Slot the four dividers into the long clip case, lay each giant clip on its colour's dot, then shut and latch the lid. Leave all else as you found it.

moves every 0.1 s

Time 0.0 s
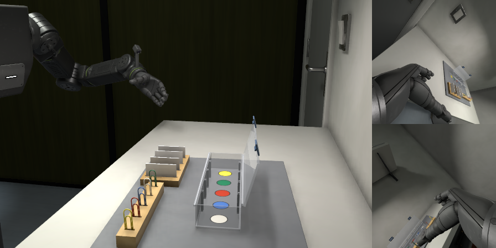C514 R409535388597498524524492403081t513490603i518589604m503590605r489590602l476588586e294558425 L471541521490509401409460506081t513510603i518411604m503411605r489410602l476412586e391542605

hold
B501496505
B504488518
B509476535
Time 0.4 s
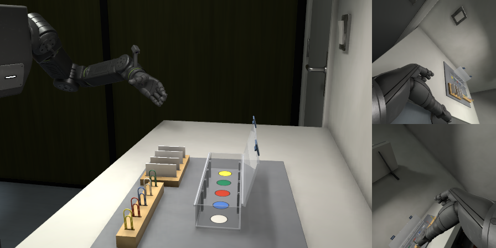C514 R412535388596498527527491404081t513490603i518589604m503590605r489590602l476588586e295558422 L470541522493508401409460503081t513510603i518411604m503411605r489410602l476412586e389542604

L499499496 B514465550
R500502495 B517456561
B519452567
B519452567
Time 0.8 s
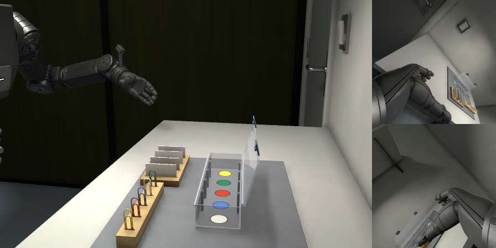C514 R430535380590498544544492411081t513490603i518589604m503590605r489590602l476588586e308558395 L463541522511509401410460486081t513510603i518411604m503411605r489410602l476412586e370542590

B518456563
B515463554
B511473540
B506484523
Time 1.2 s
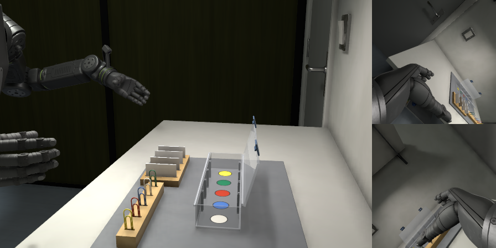C514 R446536377583498556556492417081t513490603i518589604m503590605r489590602l476588586e324558373 L459541522525509403412460474081t513510603i518411604m503411605r489410602l476412586e355542575

hold
hold
hold
hold
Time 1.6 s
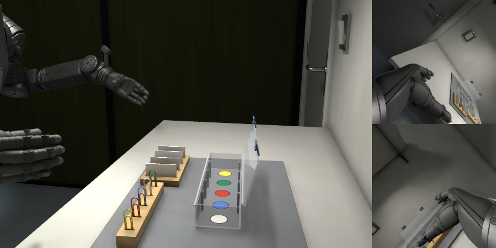C514 R447535378582498557557492418081t513490603i518589604m503590605r489590602l476588586e326558371 L458541524526508404413459473081t513510603i518411604m503411605r489410602l476412586e353542573

hold
hold
Rr500499500
Ri501500500r500485501l500495502
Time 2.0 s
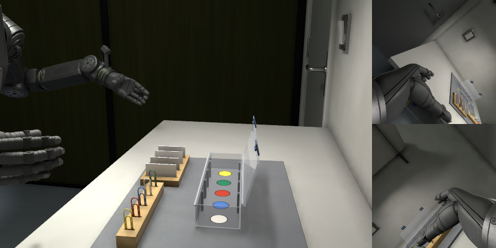C514 R447535377582498557557492418081t513490603i518589604m503590605r489589602l476588586e326558371 L458541523526509404413459473081t513510603i518411604m503411605r489410602l476412586e353542573

Ri502500500m501500500r501459492l502472506
Rm502500500r502448467l506450491
Rr502464457l506453466
Rl501476462
